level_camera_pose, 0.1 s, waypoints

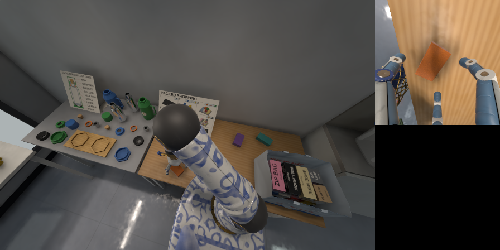R -66 774 240, 1 100 0, 69 -1 72, 115, tips 0 -78 147, 50 29 150, -52 30 150. Base. Camera 848, 0 83 57, 100 0 0
R484693310501600500569499572115t500500500i500500500m500500500 B500500500

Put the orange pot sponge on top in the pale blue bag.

R484693310501600500569499572104t500506501i495497499m506497499
